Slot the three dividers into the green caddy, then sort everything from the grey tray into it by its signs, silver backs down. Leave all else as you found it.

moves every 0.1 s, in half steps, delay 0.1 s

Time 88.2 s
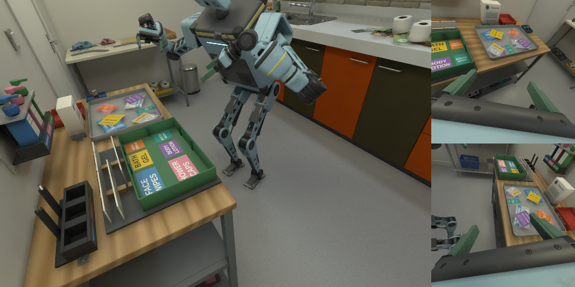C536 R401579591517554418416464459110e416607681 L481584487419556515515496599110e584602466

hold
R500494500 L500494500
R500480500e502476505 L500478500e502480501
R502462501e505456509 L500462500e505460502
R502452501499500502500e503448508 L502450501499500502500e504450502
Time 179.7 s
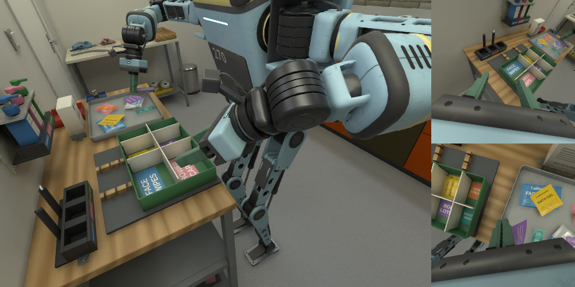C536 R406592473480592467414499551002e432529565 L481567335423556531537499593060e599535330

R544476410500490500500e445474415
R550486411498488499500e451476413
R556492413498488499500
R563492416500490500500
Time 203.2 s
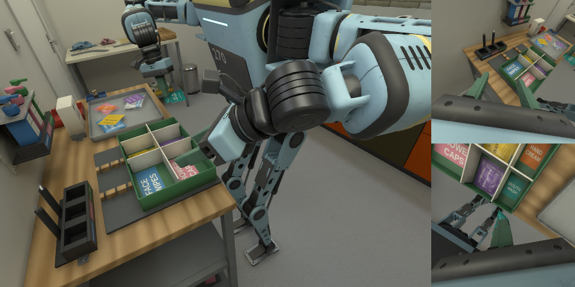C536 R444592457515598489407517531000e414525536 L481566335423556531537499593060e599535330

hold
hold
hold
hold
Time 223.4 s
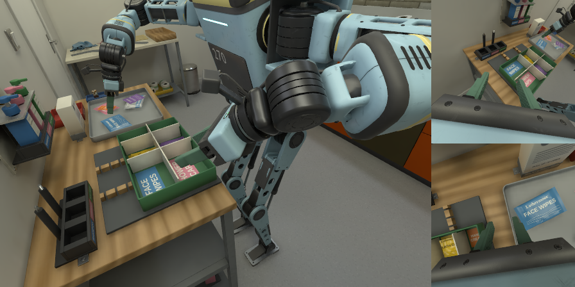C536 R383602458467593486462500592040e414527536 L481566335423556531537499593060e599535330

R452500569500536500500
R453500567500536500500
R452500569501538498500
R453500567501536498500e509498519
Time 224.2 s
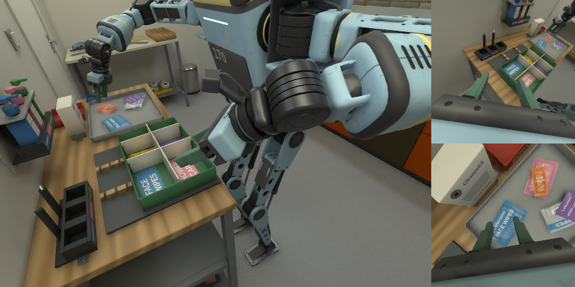C536 R362602488468595504517501599043e419528548 L481566335423556531537499593060e599534330

R458502562495534491500
R459504565493534490500
R460504561493532490500
R459502559494532489500
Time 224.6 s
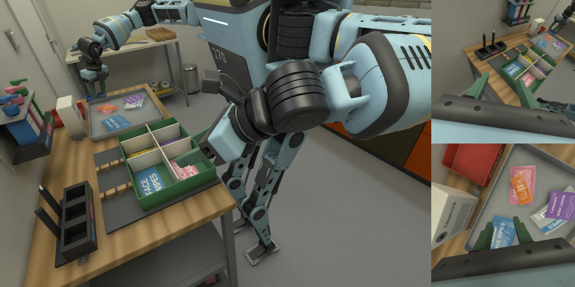C536 R353603503477597507542503591043e420530549 L481566335423556531537499593060e599534330

R459504559492534488500
R462506557492532488500e490504483
R461504559492532488500
R461502555492532488500
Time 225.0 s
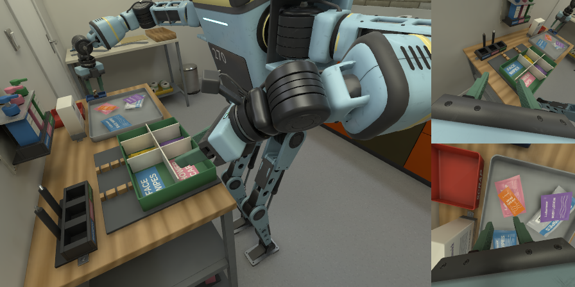C536 R345604516488599506564503577043e419531547 L481567335423557531537499593060e599535330

R464502552493530490500
R467504546495526491500
R472504540495522491500
R478502530496516494500
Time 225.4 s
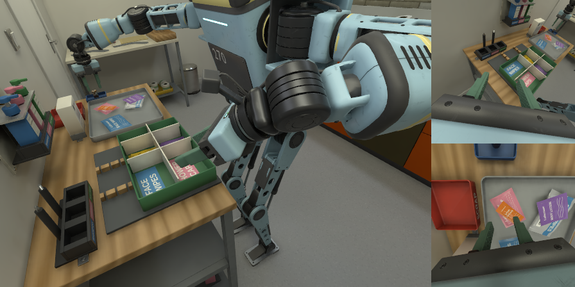C536 R337604527497600501579502561043e415535538 L481566335423556531536499593060e599535330

R486502522499512497500
hold
R498500504500502500500
hold
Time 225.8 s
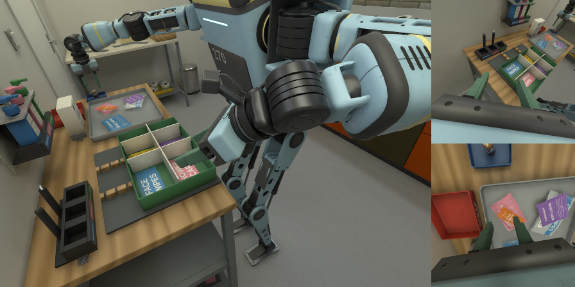C536 R335605530499600500583501556043e412540527 L481566334423556531537499593060e599535330

hold
R499506502 L500504500
R501524503501500498500e497520507 L500520500501500498500e496476500
R504546502502500496500e495534531 L500540500502500496500e489464500
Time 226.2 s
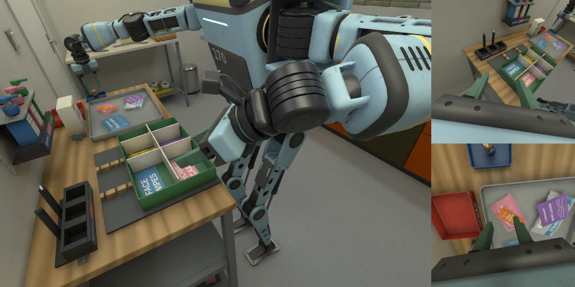C536 R335606530499600500583501556043e411540526 L481567334423556531536499593060e599535330

R501556503e494544543 L499550502e486472503
R496540500e498544545 L499542502e490484509
R496526498e500544544 L500532500e493494512
R496512498498500504500e503540538 L501518498500500504500e496502514
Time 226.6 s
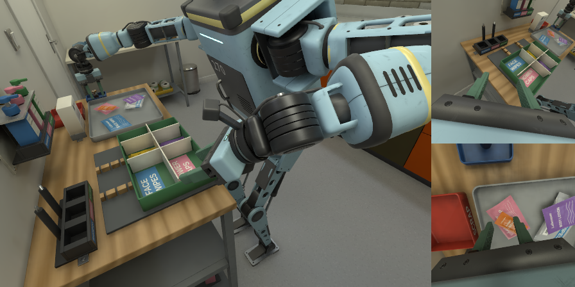C536 R335617531501600501583499555043e411550534 L481578335425558531536498593060e596528330

R496496498e505524524 L502502501e499494513
L500494500499500502500e500492504
Le503496499
R501506498500500500500 L499504497
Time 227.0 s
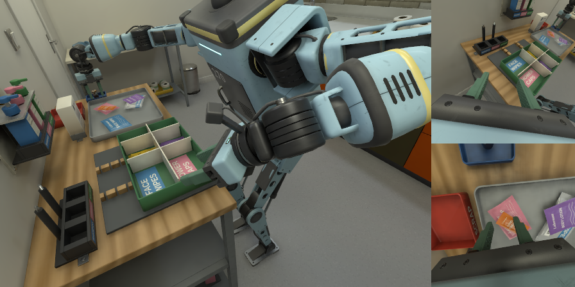C536 R334616531499600500583501555043e411555539 L481578335423557531537499593060e596528333

hold
R501504503
R502516501
R502530501
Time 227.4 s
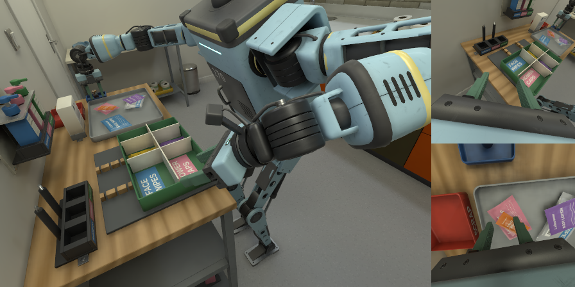C536 R335618531499600500583501555043e411555539 L481579334424557531537499593060e596528332

R502540501502500501500
R502544501
R502538501
R502528501
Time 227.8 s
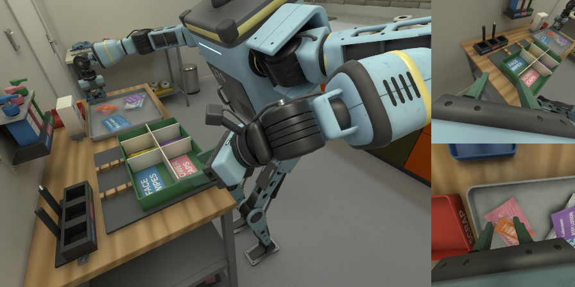C536 R335626531499600501583500555043e411558538 L481579334424557531537499593060e596528332

R500520500
R500516500
R500508500
hold
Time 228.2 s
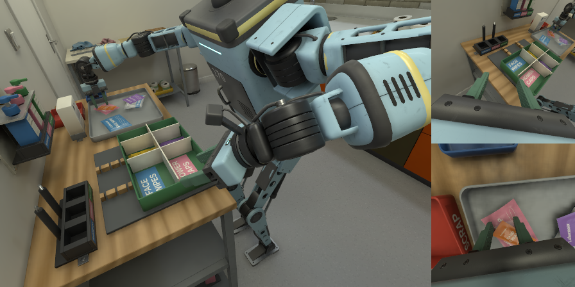C536 R335630531499600501583500555043e411561537 L481579334424557531537499593060e596528332

R500500500
hold
R500502500
R498504499
R499504497500500500460
R501502498500500500460
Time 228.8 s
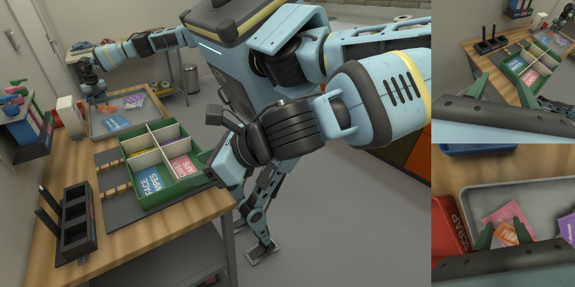C536 R335631531499600501583501555043e411561537 L481579334424557531537499593060e596528332

R500502500500500500460
R499502502501500498490
R500500500501500498493
hold
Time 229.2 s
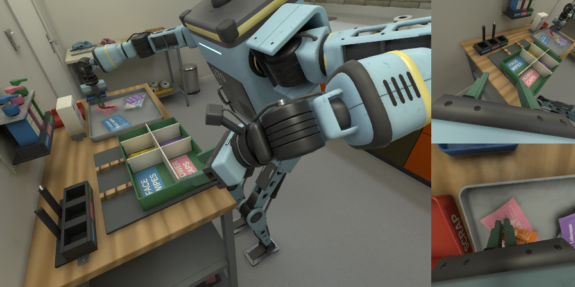C536 R335631531499600501583500555008e411561536 L481579335424557531537499593060e596528332

R500500500500498500482
hold
hold
hold
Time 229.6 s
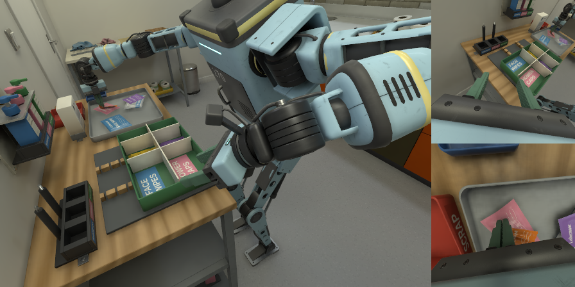C536 R335631531500600501583500556002e411561536 L481579334424557531537499593060e596528332

hold
R500484500
R500466500
R505448498
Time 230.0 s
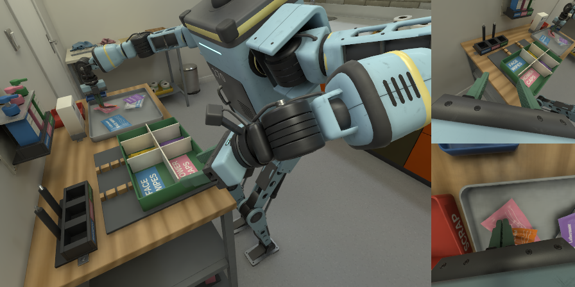C536 R335630531500600501583500556002e411561536 L481579334424557531537499593060e596528332

R509438495
R512426492
R518420488502500501500
R527422477505498504500
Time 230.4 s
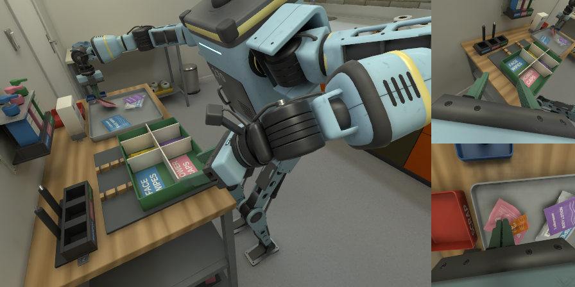C536 R336616529499600501583500556002e412554542 L481579334424557531537499593060e596528332

R539432465508494508500
R550448450513490510500
R560460439517486512500
R565470432518484514500
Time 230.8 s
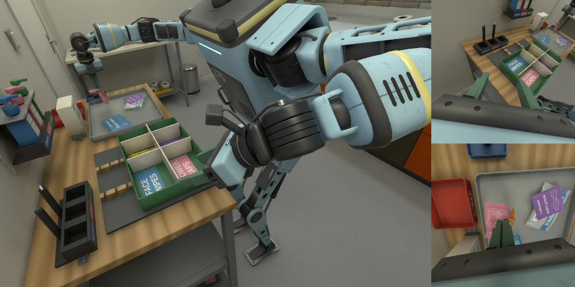C536 R345601522493599508581501559002e417549552 L481579335424557531537499593060e596528332

R565474430516484514500
R566478429515484511500
R567482427513484510500
R566486424509484508500e489490484
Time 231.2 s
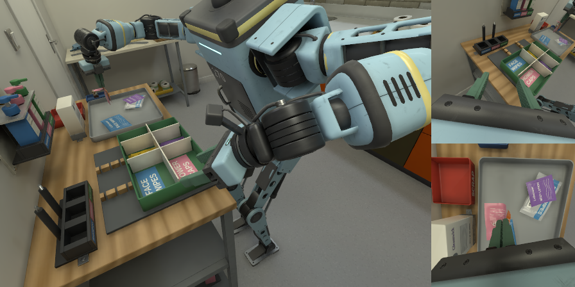C536 R359595507481596519573501568002e419547554 L481579335424557531537499593060e596528332

R569488423507484505500e485488478
R568490425505484504500
R568492425503484503500
R570494424502484501500
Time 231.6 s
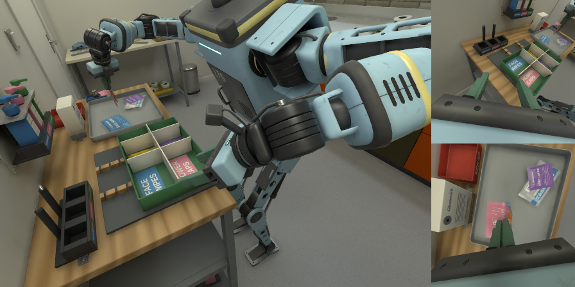C536 R374592490473594522564501577002e416545549 L481579334424557531537499593060e596528332

R570496424503484499500
R569498423500484500500e475492443
R568500425498484499500e477480438
R567500427499484497500e479468438
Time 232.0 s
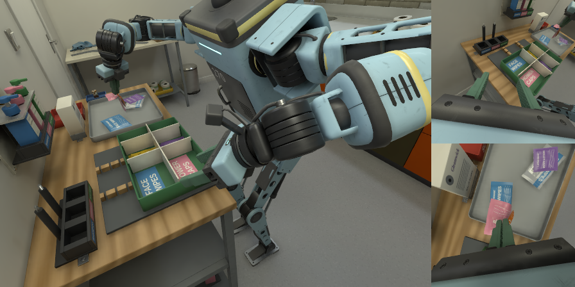C536 R389591472469593520554500584002e410545538 L481579334424557531537499593060e596528332

R566502429500486500500e482460427
R563500431499486502500e485470424
R561502435500486500500e489482421
R561504435501486503500e492472418
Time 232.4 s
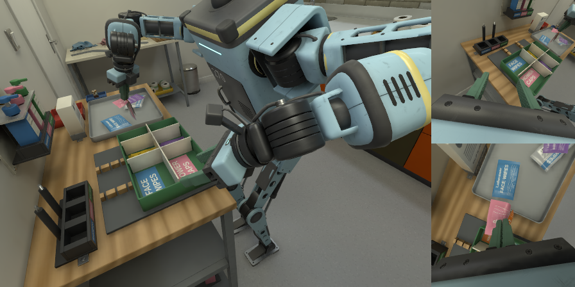C536 R404591456466593516544501590002e406537523 L481579334424557531537499593060e596528332

R557502435500486504500e499466419
R556502437501486503500
R554502441501488503500
R545506452501490503500
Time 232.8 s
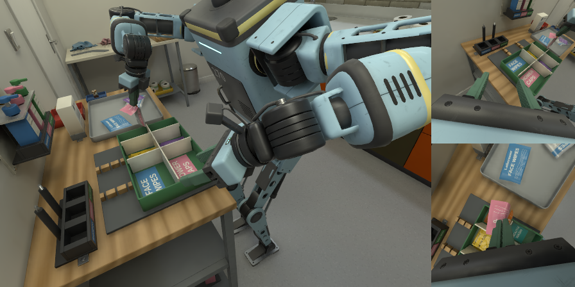C536 R416591442462592513535501594002e405532504 L481579334423556531537499593060e596527332

R530500465499492502500
R516500483
R504500495
hold
